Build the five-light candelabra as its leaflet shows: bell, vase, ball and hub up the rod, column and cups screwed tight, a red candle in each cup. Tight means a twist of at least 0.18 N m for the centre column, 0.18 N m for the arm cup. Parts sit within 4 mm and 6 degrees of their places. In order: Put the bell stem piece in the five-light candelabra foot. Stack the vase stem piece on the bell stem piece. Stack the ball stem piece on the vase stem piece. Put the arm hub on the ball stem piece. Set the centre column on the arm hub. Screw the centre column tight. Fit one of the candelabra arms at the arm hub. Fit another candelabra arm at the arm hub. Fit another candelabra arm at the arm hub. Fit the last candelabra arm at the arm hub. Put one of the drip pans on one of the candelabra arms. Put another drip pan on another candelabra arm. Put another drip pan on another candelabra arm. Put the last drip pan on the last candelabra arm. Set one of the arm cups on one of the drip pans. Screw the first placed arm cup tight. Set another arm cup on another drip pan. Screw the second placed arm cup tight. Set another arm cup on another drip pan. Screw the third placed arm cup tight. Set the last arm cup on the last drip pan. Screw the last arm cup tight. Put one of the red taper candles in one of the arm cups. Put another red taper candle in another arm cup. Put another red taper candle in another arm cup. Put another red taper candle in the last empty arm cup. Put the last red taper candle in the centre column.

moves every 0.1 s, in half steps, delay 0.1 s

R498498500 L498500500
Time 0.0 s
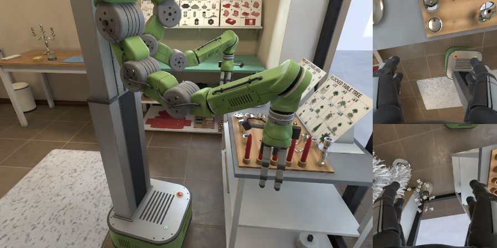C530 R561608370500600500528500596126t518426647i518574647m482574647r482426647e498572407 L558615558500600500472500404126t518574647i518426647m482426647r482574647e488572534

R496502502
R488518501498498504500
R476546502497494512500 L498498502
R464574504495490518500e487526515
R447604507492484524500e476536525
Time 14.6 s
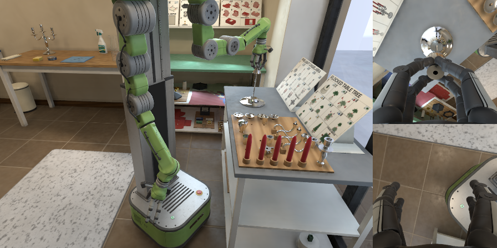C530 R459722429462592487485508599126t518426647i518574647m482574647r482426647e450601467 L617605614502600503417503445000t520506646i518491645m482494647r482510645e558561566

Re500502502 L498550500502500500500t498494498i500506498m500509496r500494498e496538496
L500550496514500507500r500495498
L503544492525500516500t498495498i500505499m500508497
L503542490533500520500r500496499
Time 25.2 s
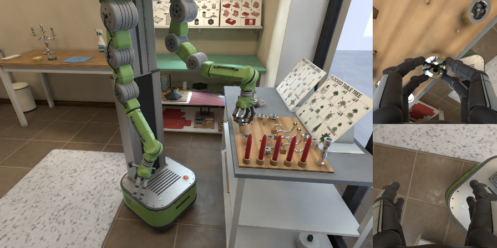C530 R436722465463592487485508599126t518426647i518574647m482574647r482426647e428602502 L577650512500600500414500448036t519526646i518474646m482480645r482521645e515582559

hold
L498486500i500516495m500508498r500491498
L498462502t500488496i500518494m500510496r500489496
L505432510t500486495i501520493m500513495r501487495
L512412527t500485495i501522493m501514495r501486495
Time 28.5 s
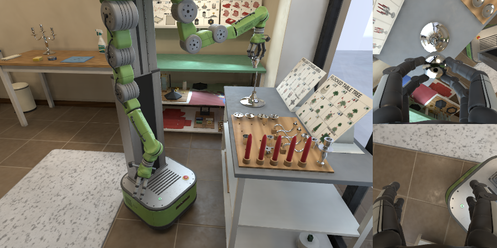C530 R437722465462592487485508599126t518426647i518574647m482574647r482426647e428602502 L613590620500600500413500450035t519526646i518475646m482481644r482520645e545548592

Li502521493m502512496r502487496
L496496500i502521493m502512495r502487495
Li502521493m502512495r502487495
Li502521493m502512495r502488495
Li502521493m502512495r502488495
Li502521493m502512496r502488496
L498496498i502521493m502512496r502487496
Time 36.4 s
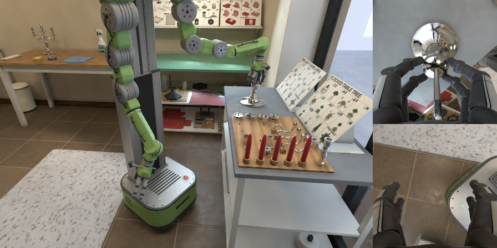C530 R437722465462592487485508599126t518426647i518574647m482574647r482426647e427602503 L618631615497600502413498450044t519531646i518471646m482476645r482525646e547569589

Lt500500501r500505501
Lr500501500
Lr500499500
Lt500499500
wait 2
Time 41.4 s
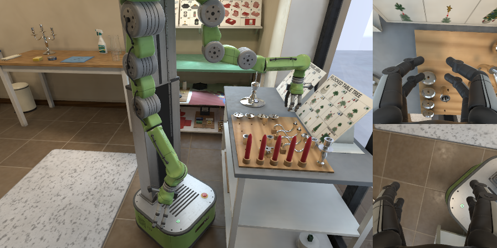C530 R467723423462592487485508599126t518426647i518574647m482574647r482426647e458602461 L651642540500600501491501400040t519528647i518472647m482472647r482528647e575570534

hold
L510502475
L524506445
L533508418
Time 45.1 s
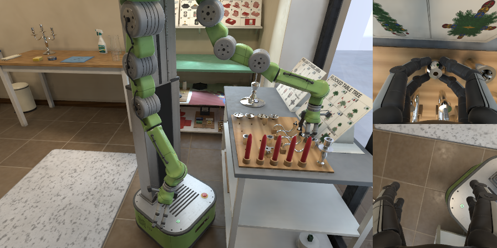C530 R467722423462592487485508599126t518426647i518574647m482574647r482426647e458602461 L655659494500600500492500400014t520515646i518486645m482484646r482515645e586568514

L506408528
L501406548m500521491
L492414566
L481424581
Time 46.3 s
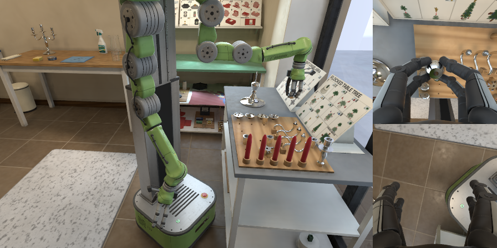C530 R467722423462592487485508599126t518426647i518574647m482574647r482426647e458602461 L645620537501600500492500400014t520515646i518486645m482484646r482515645e567562533

L457464601
L455468601e482502531
L457468603i501518492m501520491r501482492e486506531
Re502498498 L455468603i501518492m501520491r501482492e488500531
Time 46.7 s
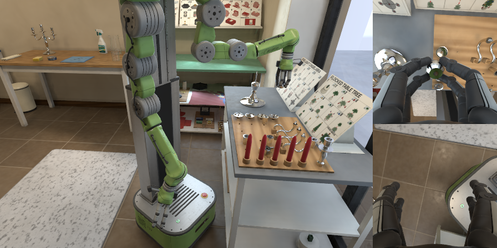C530 R467722423462592487485508599126t518426647i518574647m482574647r482426647e458602462 L636612558501600500492500400014t520515646i518486645m482484646r482515645e562562539

L455468603i501518492m501520491r501482492e490492533
L455472601i501518492m501520491r501482492
L453476599i501518492m501520491r501482492
L451476601502498500500i502518492m502520491r502482492
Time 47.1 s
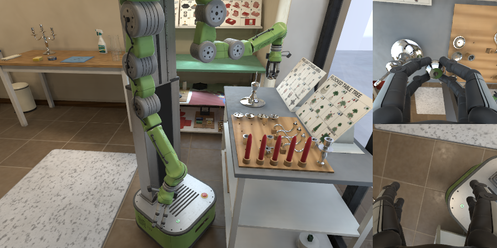C530 R467722423462592487485508599126t518426647i518574647m482574647r482426647e458602461 L627607579500600499492499400014t520515646i518486645m482484646r482515645e560561546

L451478599i502518492m502520491r502482492
L451480601i502518492m502520491r502482492
L454482597i502518492m502520491r502482492
L460484584i502518492m502520491r502482492
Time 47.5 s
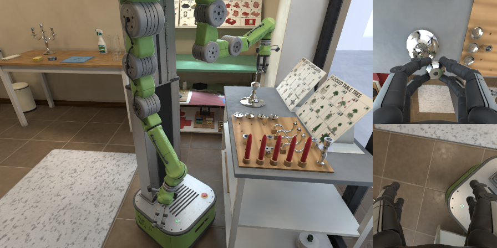C530 R467722423462592487485508599126t518426647i518574647m482574647r482426647e458602461 L618602601500600499493499400014t520515646i518486645m482484646r482515645e559558555

L468488564i502518492m502520491r502482492
L482494535i502518492m502520491r502482492
Li502518492m502520491r502482492
Li502518492m502520491r502482492
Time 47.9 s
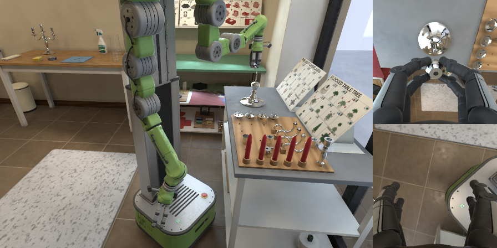C530 R467722424462592487485508599126t518426647i518574647m482574647r482426647e458602461 L611600615500600499493499400014t520515646i518486645m482485646r482515645e559556561

Lt498485493i502518492m502520491r502482492
Li502518492m502520491r502482492
L498498500i502518492m502520491r502482492
L508502501496500502500i502518492m502520491r502482492
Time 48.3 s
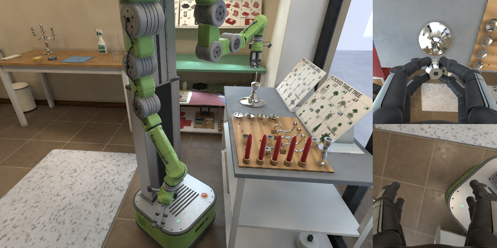C530 R467722423462592487485508599126t518426647i518574647m482574647r482426647e458602461 L612600614500600500493500400013t519515646i518486645m482484646r482515645e559556561

L524510498490500505500i502518492m502520491r502482492
L532518496488500507500i502518492m502520491r502482492
L528524498490500505500i502518492m502520491r502482492
L516520499494500504500i502518492m502520491r502482492
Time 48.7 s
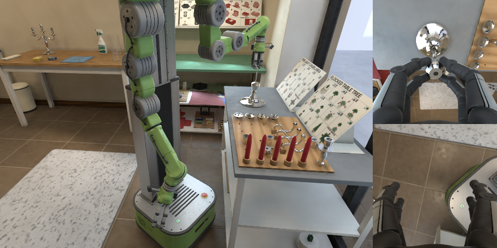C530 R467722424462592487485508599126t518426647i518574647m482574647r482426647e458602461 L616603614497600494493494400013t519515646i518486645m482484646r482515645e563554565

L504508498i502518493m502520491r502482492
Li502518493m502520491r502482492
L496496498500500498500i502518493m502520491r502482492
Li502518492m502520491r502482492
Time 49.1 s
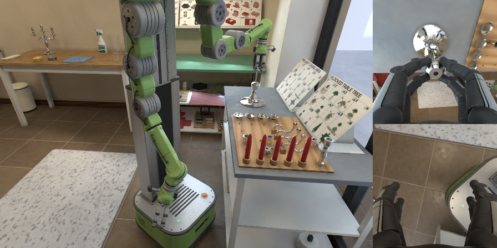C530 R467722424462592487485508599126t518426647i518574647m482574647r482426647e458602461 L618606614495599491493491401014t519515646i518486646m482484646r482515645e566553567

Li502518492m502520491r502482492
L498500500i503518492m502520491r502482492
L498502500i503518492m503520491r503482492
L498506498i503518492m503520491r503482492
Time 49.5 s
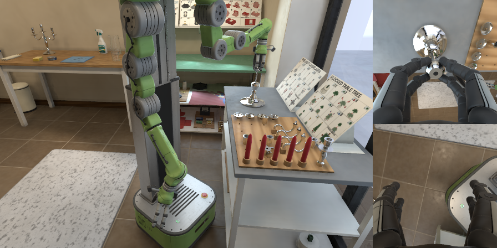C530 R467722424462592487485508599126t518426647i518574647m482574647r482426647e458602461 L618606614495599491493491401013t519515646i518486646m482484646r482515645e566554567

L498514498i503518492m503520491r503482492
L498514498i503518492m503520491r503482492
L498508500i503518492m503520491r503482492
Li503518492m503520491r503482492
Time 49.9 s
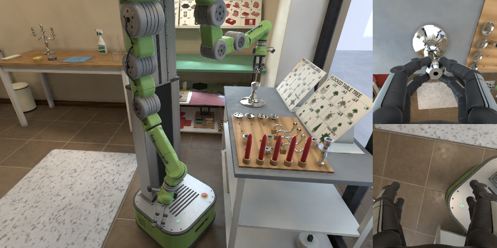C530 R467722423462592487485508599126t518426647i518574647m482574647r482426647e458602461 L618608614495599491493490401013t519515646i518486646m482484646r482515645e566555567

Li503517492m503520491r503482492
Li503517492m503520491r503482492
Li503517493m503520491r503482492
L498500498i503517493m503520491r503482492
L498512498i503517493m503520491r503482492
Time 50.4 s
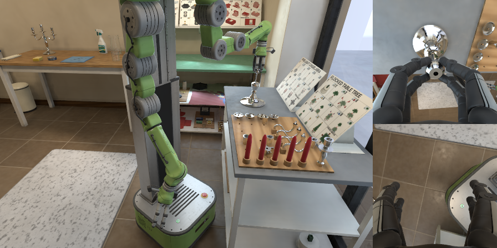C530 R467722423462592487485508599126t518426647i518574647m482574647r482426647e458602461 L618609614495599491493491401013t519515646i518486646m482484646r482515645e566555567

L498528498i503517493m503520491r503482492
L498550500i503517493m503520491r503482492
Re500498500 L498564500i503517493m503520491r503482492e498544500
L498560500i503517493m503520491r503482492
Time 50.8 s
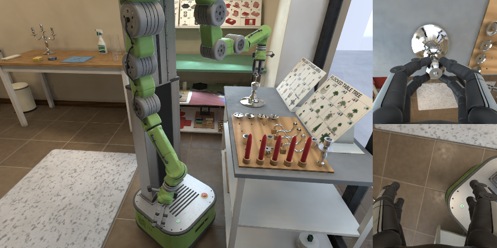C530 R467722423462592487485508599126t518426647i518574647m482574647r482426647e458602461 L618617614495599491493490401013t519515646i518486646m482484646r482515645e566558567

L498546498t499489495i502513495m502515494r502486494
L498524498t499496498i501505498m501505498r501495498
L498508498t500501500i500499500m500499500r500501500
Lt500501500i500499500m500499500r500501500
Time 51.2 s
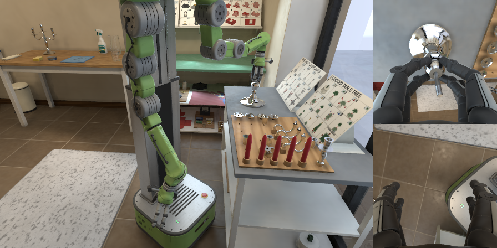C530 R467722424462592487485508599126t518426647i518574647m482574647r482426647e458602461 L618625614495599491493490401015t519516646i518485646m482484646r482516645e565565566

Lt500502500i500498500m500498500r500502500
L498500500t500502500i500498500m500498500r500502500
Lt500506500i500493500m500494500r500506500
Lt499509500i500489500m500492500r500510500
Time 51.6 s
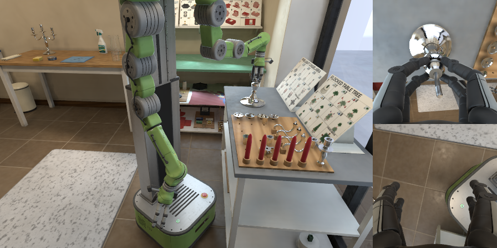C530 R467722424462592487485508599126t518426647i518574647m482574647r482426647e458602461 L618625614495599491493490401020t519519646i518482646m482481646r482518646e565565566

Lr500510501
Li500495501r500506501
Lt500501501r500502501
hold
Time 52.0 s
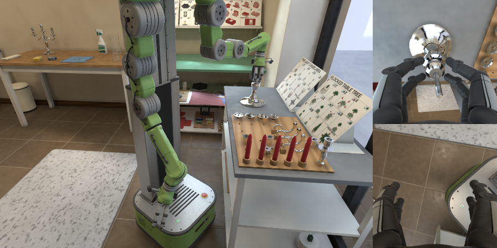C530 R467722423462592487485508599126t518426647i518574647m482574647r482426647e458602461 L618625614495599491493491401038t519527646i518473647m482474646r482528647e565565566

Lr500499500
Lm500499501
hold
L498494500
L498474500
L500450498500502500500
L506426496500516500500
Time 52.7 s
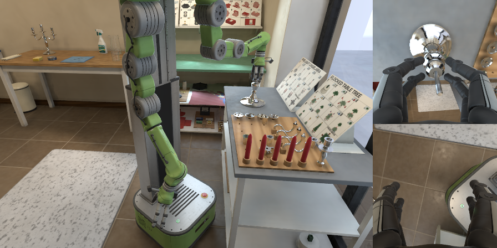C530 R467722424462592487485508599126t518426647i518574647m482574647r482426647e458602461 L618623614495599491493491401038t519527647i518473647m482473647r482527647e565564566

L513412491500530500500
L526408476500540498500
L535416456500546500500
L542436433500550500500
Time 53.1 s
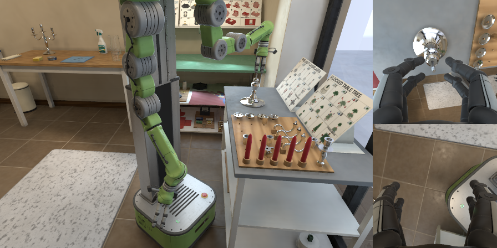C530 R467722424462592487485508599126t518426647i518574647m482574647r482426647e458602461 L621607612495600492475491404038t519527647i518473647m482473647r482527647e567555566

L546454413500552500500
L541478398500552500500
L535494394500552498500
L527510394500552498500
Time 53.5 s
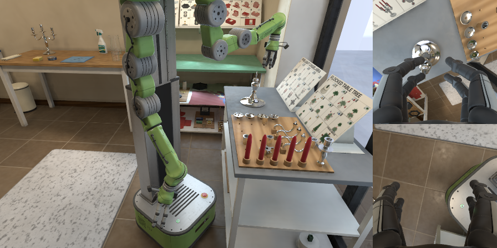C530 R467722423462592487485508599126t518426647i518574647m482574647r482426647e458602461 L630597596493600496442492419038t519527647i518473647m482473647r482527647e571550558

L521520393500550498500e493516447
L515528395498550498500
L511532394498552498500
L505536396498552500500
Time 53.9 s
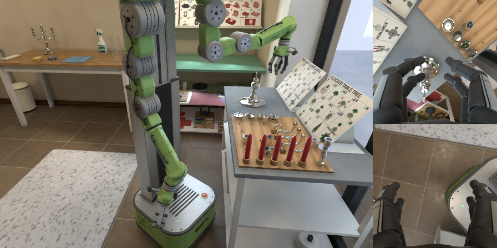C530 R467722423462592487485508599126t518426647i518574647m482574647r482426647e458601461 L635600573493600499416494446038t519527647i518473647m482473647r482527647e569554547

L499538396498550500500
L493540395498550498500
L489540397498552498500
L487542399498552498500
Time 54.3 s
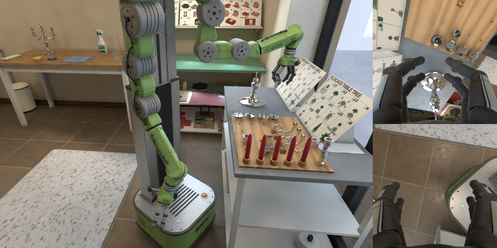C530 R467722423462592487485508599126t518426647i518574647m482574647r482426647e458601461 L636609552494600501402494480038t519527647i518473647m482473647r482527647e565561537

L485542399498550498500
L483542399498550498500e476538468
Re496504506 L479542398498552498500e478540471
Re498500502 L472540402498552500500e476536474
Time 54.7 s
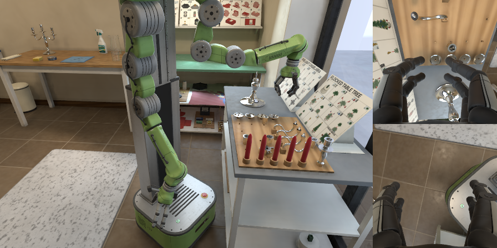C530 R467722423462592487485508599126t518426647i518574647m482574647r482426647e458602461 L633618530496600503402496517038t519527647i518473647m482473647r482527647e560569530

L468538402496550500500
L462540405496550500500
L458540407498550498500
L452542409498552498500
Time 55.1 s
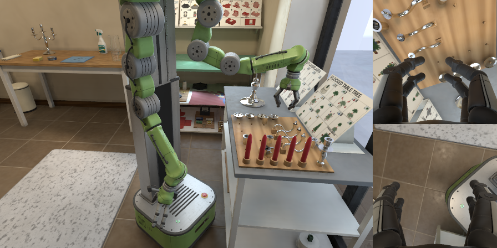C530 R467722423462592487485508599126t518426647i518574647m482574647r482426647e458602461 L626627507498600503417496556038t519527647i518473647m482473647r482527647e553577524

L450540411496552500500
L446540412496552500500
L444538412496550500500
L439538416496550500500
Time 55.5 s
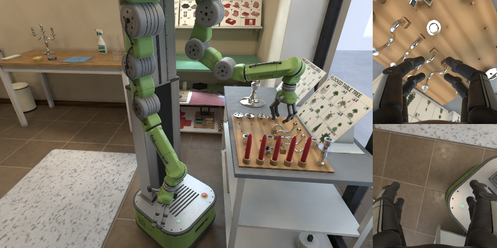C530 R467722423462592487485508599126t518426647i518574647m482574647r482426647e458602461 L617635491500600503440498580038t519527647i518473647m482473647r482527647e548581522

L437538416496552502500
L437538418498552502500
L439536422498548500500
L444530434496542500500
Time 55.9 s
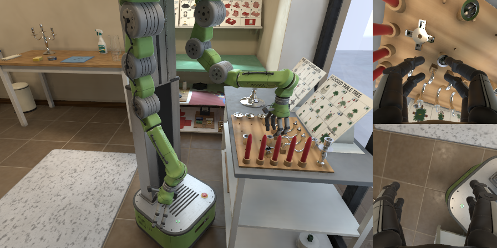C530 R467722423462592487485508599126t518426647i518574647m482574647r482426647e458602461 L604643473500600502474498596038t519527647i518473647m482473647r482527647e544584519

L455522449496534502500
L474512472498518502500
hold
L500500500498500500500
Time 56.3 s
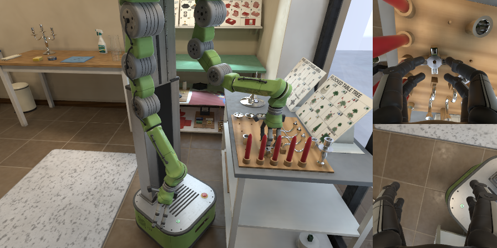C530 R467723423462592487485508599126t518426647i518574647m482574647r482426647e458602461 L595648462500600501497499600038t519527647i518473647m482473647r482527647e542586517

hold
hold
hold
hold
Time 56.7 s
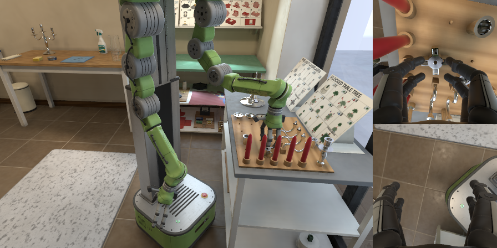C530 R467722423462592487485508599126t518426647i518574647m482574647r482426647e458602461 L595649461500600500497500600038t519527647i518473647m482473647r482527647e542586517

L500498504
hold
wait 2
L500508502500498500500
L500520502500496500500
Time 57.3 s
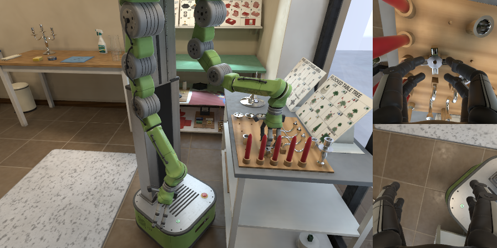C530 R467722423462592487485508599126t518426647i518574647m482574647r482426647e458602461 L595648462500600500497500600038t519527647i518473647m482473647r482527647e542586517

L500536502500494500500
L500544500500492500500t500496500i500504500m500504500r500497500
L498544502t500491500i500509500m500509500r500492500
L498532502t500487500i500513500m500513500r500488500
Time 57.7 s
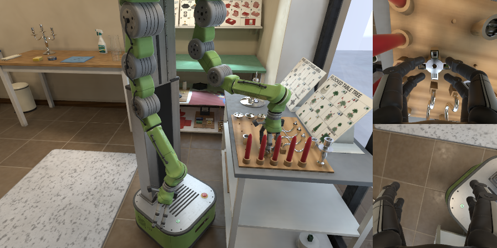C530 R467722423462592487485508599126t518426647i518574647m482574647r482426647e458602461 L596655462499600500493499600037t519526647i518474647m482473647r482527647e542587516

L498516502t500494500i500508500m500511500r500488500
Lt500494500i500506500m500506500r500495500
L498500502t500498499i500503499m500503499
Lt500491497i500511496m500511496r500491497
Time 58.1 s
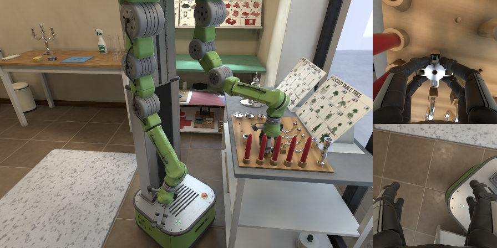C530 R467722423462592487485508599126t518426647i518574647m482574647r482426647e458602461 L596660462500600500492500600018t519517647i518483647m482483648r482517647e542589516

L498500502500498500500t500487495i500518492m500518492r500483493
Lt499486494i500520491m500521491r500480491
Lt499487494
Lt499487494i500519492
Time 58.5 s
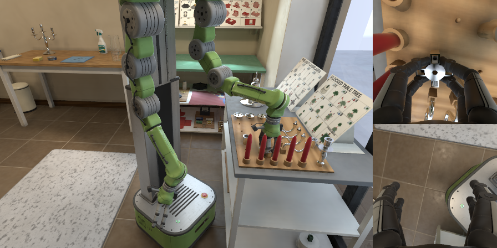C530 R467723423462592487485508599126t518426647i518574647m482574647r482426647e458602461 L595660462500600500492500600011t519513646i518486646m482486646r482514646e542589517

L500498500r500483493
Lt499487494
L500494502t499486494i500520491m500519491r500482492
L500472502e498500504
L504444506500502500500e498494504
